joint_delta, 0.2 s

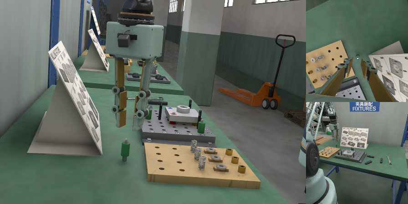R joints -26 56 71 0 55 -34, 892 419 103, -3 -1 -100, 86 -50 -2, 36. Torso joints 161. Camera 944 1317 351, -12 -97 -22, -99 10 10

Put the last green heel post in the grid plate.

R499504513499465497500
